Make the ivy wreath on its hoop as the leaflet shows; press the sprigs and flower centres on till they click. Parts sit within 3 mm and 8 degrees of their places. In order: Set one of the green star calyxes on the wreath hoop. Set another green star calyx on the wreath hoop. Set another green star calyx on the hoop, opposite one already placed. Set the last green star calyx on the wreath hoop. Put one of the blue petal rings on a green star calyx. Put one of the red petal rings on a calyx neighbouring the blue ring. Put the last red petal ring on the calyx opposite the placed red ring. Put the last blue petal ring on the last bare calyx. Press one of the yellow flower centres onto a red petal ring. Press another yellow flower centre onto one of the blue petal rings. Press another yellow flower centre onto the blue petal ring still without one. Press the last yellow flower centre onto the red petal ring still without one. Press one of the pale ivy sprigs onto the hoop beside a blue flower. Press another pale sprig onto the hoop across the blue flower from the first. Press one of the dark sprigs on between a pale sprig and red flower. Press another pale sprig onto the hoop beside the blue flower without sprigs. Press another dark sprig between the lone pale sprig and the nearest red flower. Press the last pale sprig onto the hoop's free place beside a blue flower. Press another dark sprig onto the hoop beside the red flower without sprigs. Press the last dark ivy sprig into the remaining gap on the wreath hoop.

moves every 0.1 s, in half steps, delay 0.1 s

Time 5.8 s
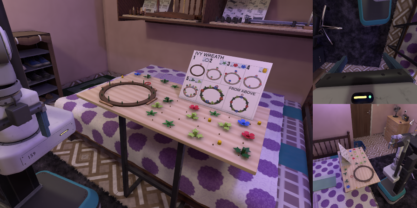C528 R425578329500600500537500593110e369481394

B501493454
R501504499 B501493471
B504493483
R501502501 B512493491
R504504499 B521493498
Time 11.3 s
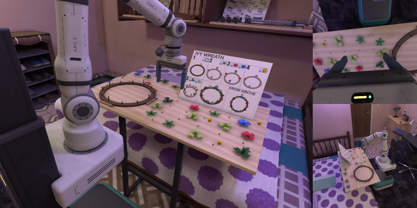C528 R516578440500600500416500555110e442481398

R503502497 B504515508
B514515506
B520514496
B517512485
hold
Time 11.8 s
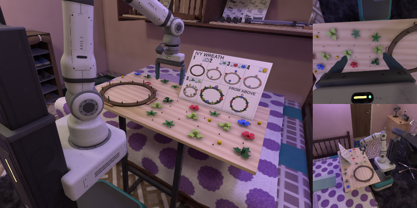C528 R516578451500600500414500551110e444481403

hold
hold
hold
hold
hold
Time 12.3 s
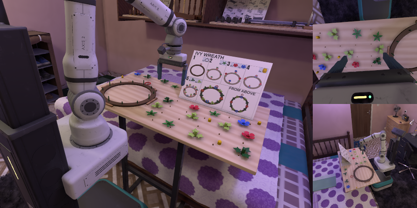C528 R518578449500600500415500553110e445481405

hold
hold
R510504501500500500460 B500500500
R525508503500500500460
R542518506500500500460
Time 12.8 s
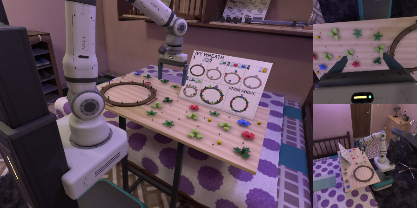C528 R519578449500600500415500553110e446481405

R558530508
R573540509
R583544511500500500460
R588546512500498500460
R589548511500498497460
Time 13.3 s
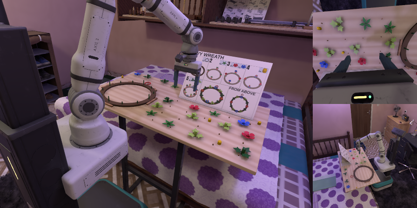C528 R537587452499600500415499552084e462485413

R589548511500500497460
R589546511501500499460
R590546512501500499465
R588546512
R581544511
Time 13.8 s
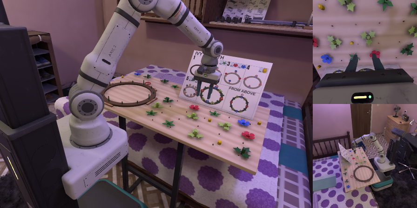C528 R562599455499600500415499552039e485495421

R573540509
R558540508
R542540506
R525534503
R513526502
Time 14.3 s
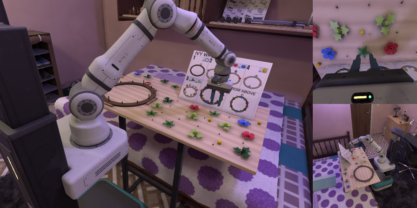C528 R577610457500600500415500552026e500508425

R506516500
R501508501
hold
hold
hold
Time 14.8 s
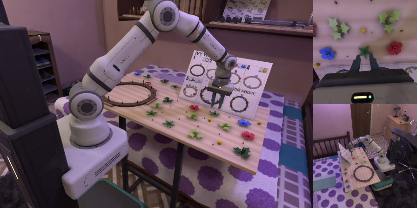C528 R579613457500600500415500552026e503510426

hold
hold
R500504500
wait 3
R500518500
R501534501
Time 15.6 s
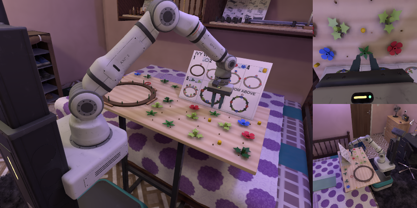C528 R579613457500600500415500552026e503510426

R501542501
R501540501
R501530501
R500518500
R499510499
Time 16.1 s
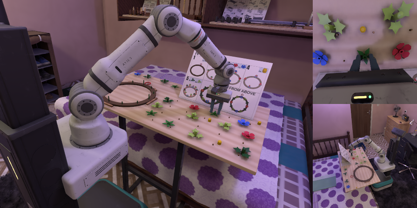C528 R579622457500600500415500552026e506514427

hold
R500502500
R500502500500498500480
hold
R500502500
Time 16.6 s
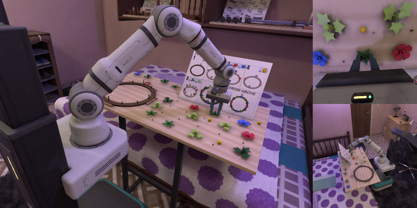C528 R579623457500600500414500551026e506514428

hold
hold
hold
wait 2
R500482500
R497460500
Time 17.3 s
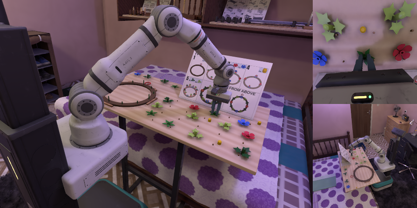C528 R579623457500600500414500551012e506514428

R491444503500504500500
R483440506500506500500
R462450512500510500500
R442466521500512500500
R423484528499512501500
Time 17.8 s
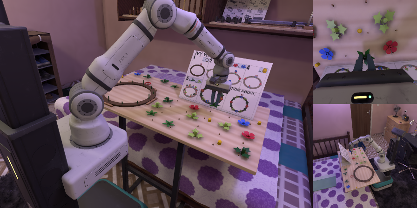C528 R575609459501600500417500555012e499507426

R409496533499514501500
R401502536500514500500
R396502537500512500500
R394502537501512501500
R394502537501514501500
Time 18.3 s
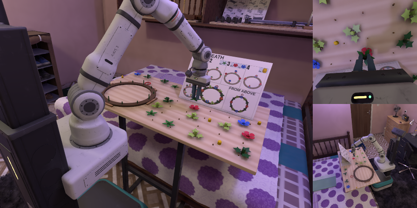C528 R550607468501600499424501565012e483497428

R394502537500514503500
R396502537500512503500
R396502537500512500500
R395500539500514500500
R396500537501514501500
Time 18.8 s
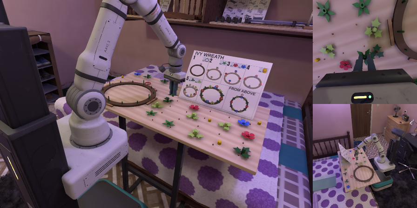C528 R521606478501600499433501574012e468490429

R402502537501512501500
R413504532501512501500
R426506528500512503500
R446510519500512503500
R466510514500510500500
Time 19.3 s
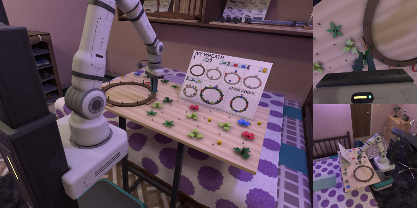C528 R496606487501600500442501582012e457487429

R482510507500506500500
R491508503
R499506501501502501500
hold
R500502500500500500500
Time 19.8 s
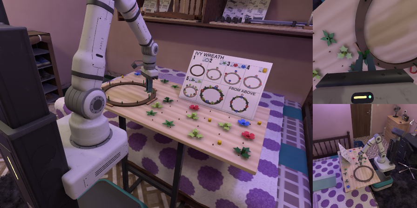C528 R491608489500600500447500585012e456487430

hold
hold
hold
R500512500
R500520503
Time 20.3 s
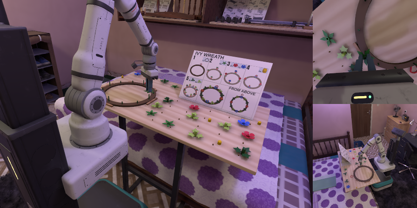C528 R491608489500600500447500585012e456487430

R500522503
R500522500
R500526500
R500530500
R500530500
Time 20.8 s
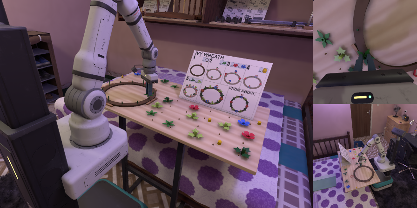C528 R491615489500600500447500585012e458489434

R500528500
R500522500
R500516500
hold
hold
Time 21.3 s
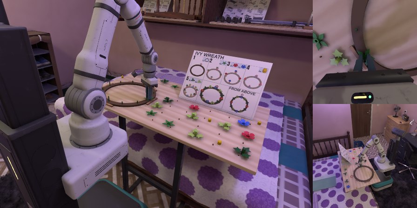C528 R491620489500600500447500585012e460491438

R500504500
hold
R500504500500500500514
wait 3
R500500500
R500488500
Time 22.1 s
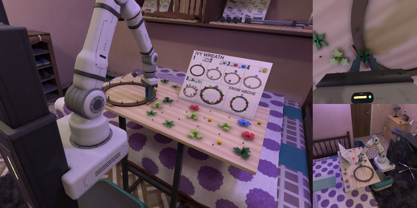C528 R491620489500600500447500585026e460491438

R501472499
R501460493500498500500
R506456483500494500500
R513462468500492500500
R522474451500490500500
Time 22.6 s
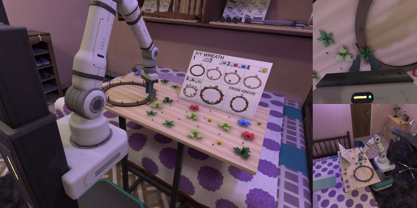C528 R492612488500600500445500584026e457488432

R529490435500488500500
R535500424500488500500
R537502415499488499500
R539502411499488499500
R539502411500486500500
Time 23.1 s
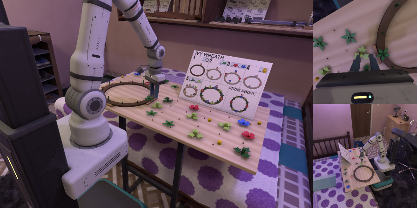C528 R500608469500600500437500577026e455485420

R540504410499488501500
R540504410497488500500
R539504411499488499500
R536502417499488499500
R532504424499488499500
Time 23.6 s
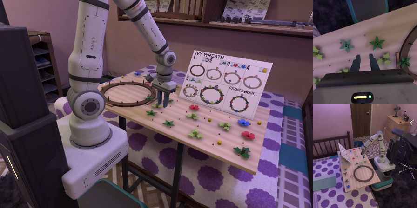C528 R510608445500600501428499569026e455483411

R526512441499488499500
R522520456499488499500
R514524475497490500500
R507522487497494500500
R503514494
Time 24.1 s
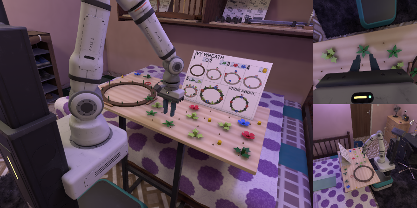C528 R517611431500600500421500561026e459484408

hold
R500504500
hold
hold
hold
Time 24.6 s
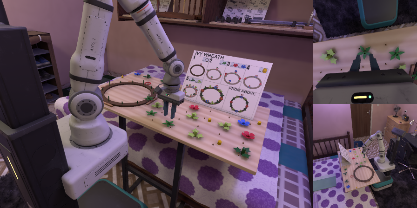C528 R517613430500600500420500560026e461484409

R500518500
R501534501
R501542501
R500540500
R500530500
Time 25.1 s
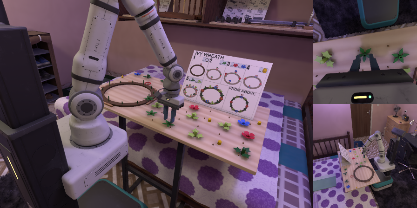C528 R517619430500600499420500560026e466486411

R501518501
R500508500
hold
hold
R500502500501500499480
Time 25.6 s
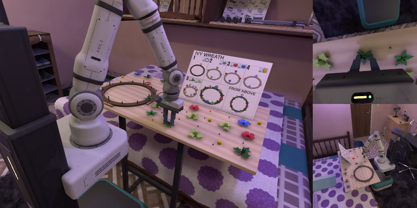C528 R517622430500600500420500560026e469487412

hold
hold
hold
hold
hold
